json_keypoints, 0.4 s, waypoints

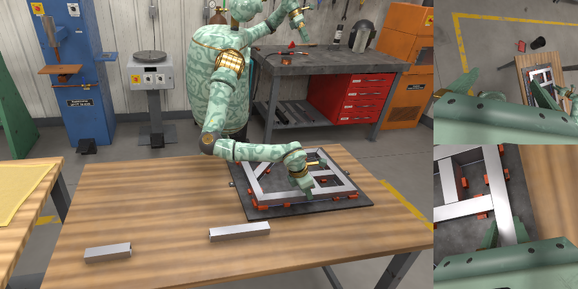R 391 -498 44, 43 13 -89, 31 -95 1, 32. L 407 210 456, 51 -26 -82, -10 -97 24, 110. Base. Camera 126 -1302 739, -9 84 -54, 99 13 3
{"right": {"points": [338.8, -514.1, 150.5, 382.9, -473.2, 43.5, 398.8, -522.7, 43.7]}, "left": {"points": [345.6, 240.5, 554.4, 400.0, 146.9, 471.3, 413.5, 272.4, 440.4]}, "base": [0.0, 0.0, 0.000]}

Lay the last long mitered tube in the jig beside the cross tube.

{"right": {"points": [339.0, -514.3, 148.0, 385.0, -478.2, 41.2, 397.7, -517.7, 41.4]}, "left": {"points": [345.6, 240.3, 554.5, 400.0, 146.7, 471.4, 413.5, 272.2, 440.4]}, "base": [0.0, -0.1, 0.000]}
